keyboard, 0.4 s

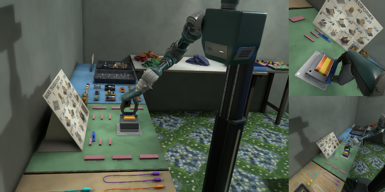R -46 561 1221, 0 100 0, -99 0 -14, 27, tips 15 18 125, 15 75 125, 6 44 67, -10 41 60, -21 40 55. Base. Camera 644, 2 35 93, 100 -7 0

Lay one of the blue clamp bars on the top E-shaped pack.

> d1 f5 s5 x15
